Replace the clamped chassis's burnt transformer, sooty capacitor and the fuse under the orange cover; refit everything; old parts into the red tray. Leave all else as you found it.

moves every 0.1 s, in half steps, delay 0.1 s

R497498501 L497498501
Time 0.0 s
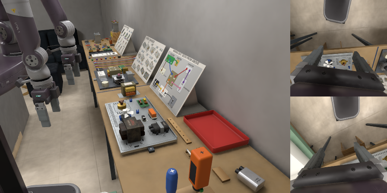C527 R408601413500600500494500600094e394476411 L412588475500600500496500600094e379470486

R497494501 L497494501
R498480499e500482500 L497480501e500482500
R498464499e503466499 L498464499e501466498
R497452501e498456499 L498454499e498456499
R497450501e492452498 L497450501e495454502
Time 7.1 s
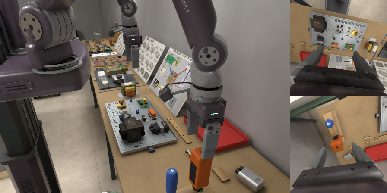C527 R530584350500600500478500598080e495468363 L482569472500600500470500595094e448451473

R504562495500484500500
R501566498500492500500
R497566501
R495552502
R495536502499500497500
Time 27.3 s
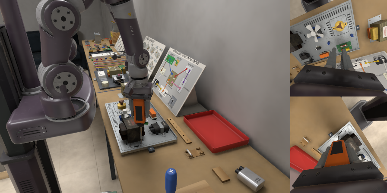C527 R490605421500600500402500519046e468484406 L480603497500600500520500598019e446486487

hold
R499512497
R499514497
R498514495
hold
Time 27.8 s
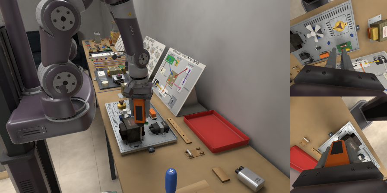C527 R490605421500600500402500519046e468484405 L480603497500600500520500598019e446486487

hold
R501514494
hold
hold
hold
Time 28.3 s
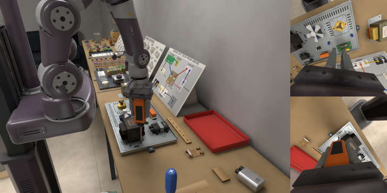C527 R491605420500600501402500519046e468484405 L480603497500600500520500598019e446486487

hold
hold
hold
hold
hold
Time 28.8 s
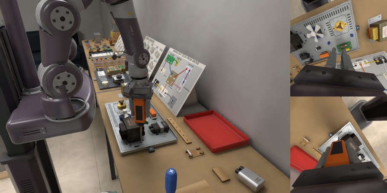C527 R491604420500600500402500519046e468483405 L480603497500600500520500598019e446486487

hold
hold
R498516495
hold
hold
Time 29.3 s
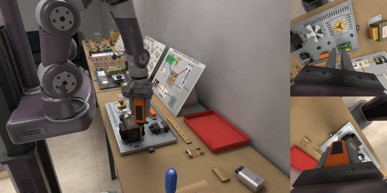C527 R491604420500600501402500519046e468483405 L480603497500600500520500598019e446486487

R499514497
hold
hold
hold
hold
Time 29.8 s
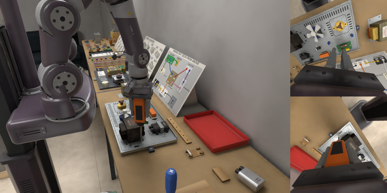C527 R491604420500600500402500519046e468483405 L480603497500600500520500598019e446486487

hold
hold
hold
hold
hold
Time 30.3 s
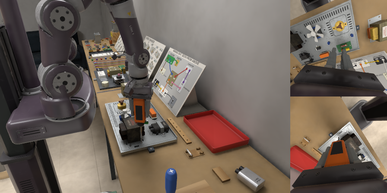C527 R491604420500600500402500519046e468483405 L480603497500600500520500598019e446486487

hold
hold
R499512497
hold
hold
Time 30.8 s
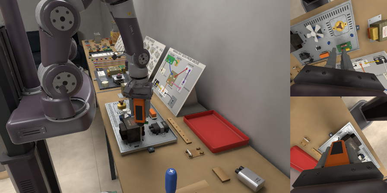C527 R491604420500600500402500519046e468483405 L480603497500600500520500598019e446486487

R500508496
R500504496
R499504497
hold
hold
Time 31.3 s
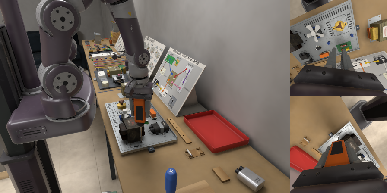C527 R491604420500600501402499519046e468483405 L480603497500600500520500598019e446486487

hold
hold
hold
hold
hold
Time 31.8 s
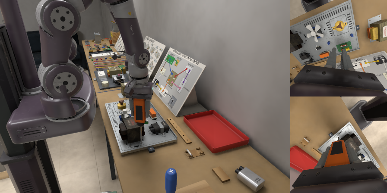C527 R491604420500600500402500519046e468483405 L480603497500600500520500598019e446486487

R499506497
R499510497
hold
hold
hold
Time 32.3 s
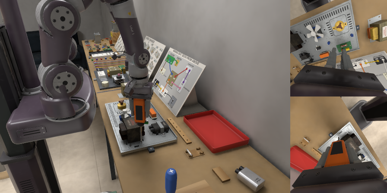C527 R491604420500600500402500519046e468483405 L480603497500600500520500598019e446486487

hold
hold
hold
hold
hold
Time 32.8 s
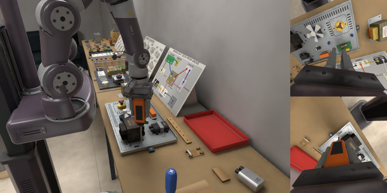C527 R491604420500600500402500519046e468483405 L480603497500600500520500598019e446486487

hold
hold
hold
R497508496
R499504497
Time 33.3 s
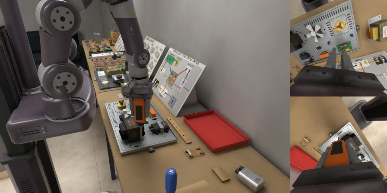C527 R491604420500600500402500519046e468483405 L480603497500600500520500598019e446486487

R499500497
hold
hold
hold
hold
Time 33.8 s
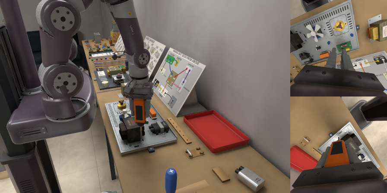C527 R491604420500600501402500519046e467483405 L481603497500600500520500598019e446486487

hold
hold
hold
hold
hold
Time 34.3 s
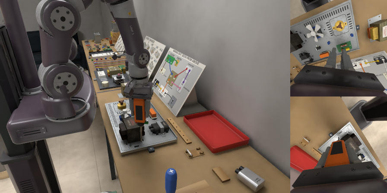C527 R491604420500600500402500519046e467483405 L481603497500600500520500598019e446486487

hold
hold
R499498497
R497492496
R495478497
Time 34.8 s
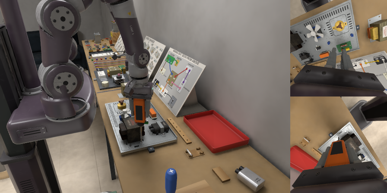C527 R491604420500600501402500519046e467483405 L481603497500600500520500598019e446486487

R487468496
R463476489
R446490483
R451504485
R467512491
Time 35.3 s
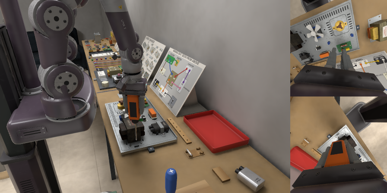C527 R484600418501600500402501519046e460479401 L480603497500600500520500598019e446486487

R484508497
hold
hold
hold
R496506498
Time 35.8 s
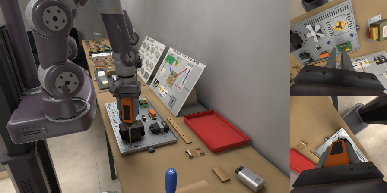C527 R480602417500600500402500519046e459479402 L481603497500600500520500598019e446486487

R495516497
R496516498
R498510499
R498508499
R496506498
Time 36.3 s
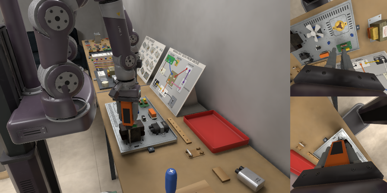C527 R479605417500600500402500519046e462482404 L481603497500600500520500598019e446486487

R496508498
hold
hold
R499506497
hold
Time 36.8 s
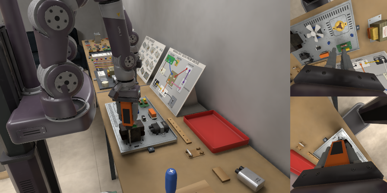C527 R479605417500600500402500519046e462482404 L480603497500600500520500598019e446486487

hold
R498510499
R499512497
hold
R498512495
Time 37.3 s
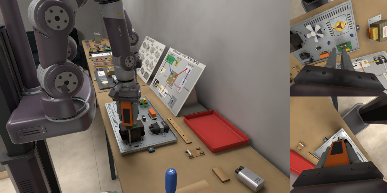C527 R479605417500600500402500519046e463482404 L480603497500600500520500598019e446486487

hold
R500512496500500500500
R500512496
hold
hold
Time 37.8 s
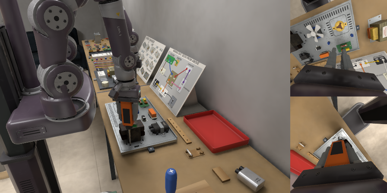C527 R479605416500600501402500519046e462482404 L480603497500600500520500598019e446486487

hold
hold
hold
hold
hold
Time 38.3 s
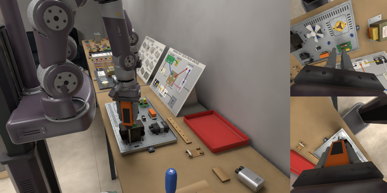C527 R479605416500600500402500519046e462482403 L480603497500600500520500598019e446486487

R499514497
R499514497
hold
R500514496
hold
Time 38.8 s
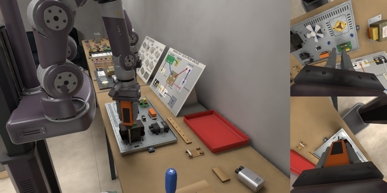C527 R479605416500600500402500519046e462481403 L480603497500600500520500598019e446486487

hold
hold
R499514497
hold
hold
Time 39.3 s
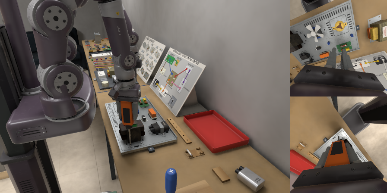C527 R479605416500600500402500519046e462481403 L480603497500600500520500598019e446486487

hold
hold
hold
hold
hold
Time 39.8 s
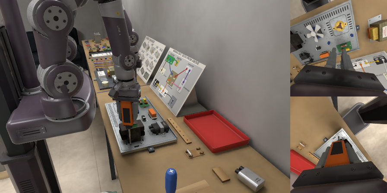C527 R479605416500600500402500519046e462481403 L480603497500600500520500598019e446486487

R499510497
R499506497
R499504497
hold
hold
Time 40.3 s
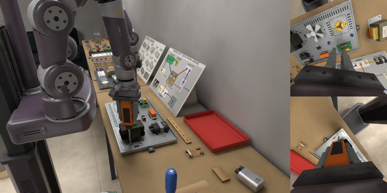C527 R479605416500600500402500519046e462481403 L480603497500600500520500598019e446486487

hold
hold
hold
hold
hold
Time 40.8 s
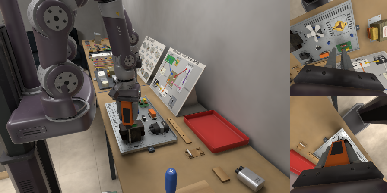C527 R479605416500600500402500519046e462481403 L480603497500600500520500598019e446486487

hold
hold
hold
R499500497
R499492497
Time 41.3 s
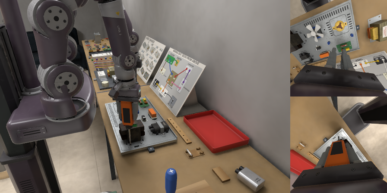C527 R479605416500600500402500519046e462481403 L480603497500600500520500598019e446486487

R500470496
R500446496
R498426495
R499414497
R493422523
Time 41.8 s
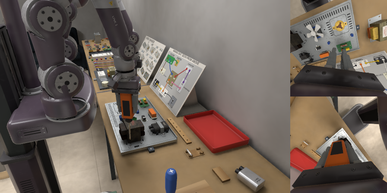C527 R479594415500600500402500519046e452476396 L481603497500600500520500598019e446486487

R483440554
R475466579
R471488593
R467498595
R467502591
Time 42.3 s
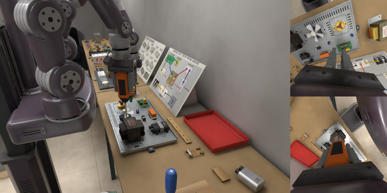C527 R475581431501600499402501519046e445473395 L481603497500600500520500598019e446486487

R474522572
R482544547
R491558518
R498564499
R499560493
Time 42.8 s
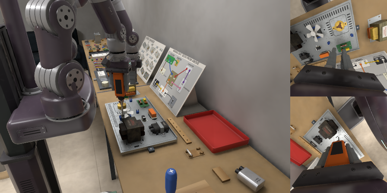C527 R469591447500600499402500519046e450478410 L480603497500600500520500598019e446486487

R499548493
R499526493
hold
R497498496
hold
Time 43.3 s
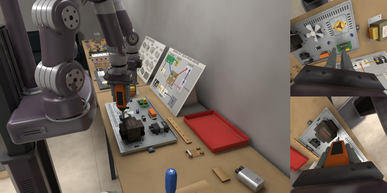C527 R470602446500600500402500519046e454483417 L481603497500600500520500598019e446486487

hold
hold
R496508498
R495518496
R497516496
R498510499
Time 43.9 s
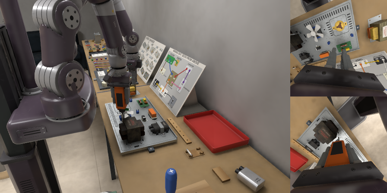C527 R469604446500600500402500519046e455484419 L481603497500600500520500598019e446486487

R498508499
R498508499
hold
R499508497
hold
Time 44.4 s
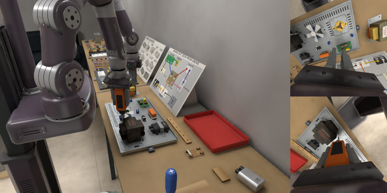C527 R469606446500600500402500519046e456485420 L480603497500600500520500598019e446486487

hold
hold
hold
R499510497
R499512497
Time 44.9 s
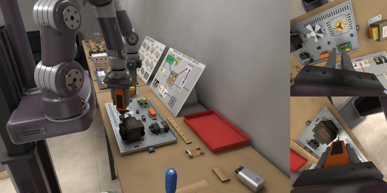C527 R469605446500600500402500519046e456485420 L480603497500600500520500598019e446486487

R497512496
hold
R498514495
R499514493
hold
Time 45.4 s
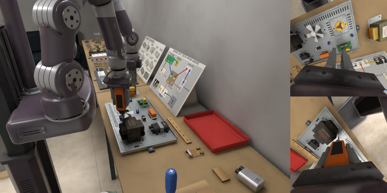C527 R469605446500600500402500519046e455485420 L480603497500600500520500598019e446486487

R498514495
hold
hold
hold
R498514495
